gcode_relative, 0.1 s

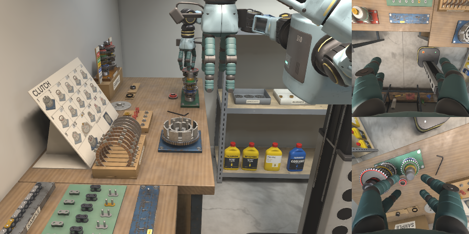R 458 -423 186, 0 0 -100, 31 95 0, 41, tips 19 -29 131, 19 28 131, -19 28 131, -19 -28 131. L 404 379 387, 0 0 -100, 0 -100 0, 112, tips 19 66 131, 19 -66 131, -19 -66 131, -19 66 131. Base. Camera 464 958 561, 3 -91 -42, -100 -3 0

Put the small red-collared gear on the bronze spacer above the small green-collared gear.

T1 G91 G1 X0.1 Y0.1 Z0.7 A0.0 B0.0 C0.0 S41.3
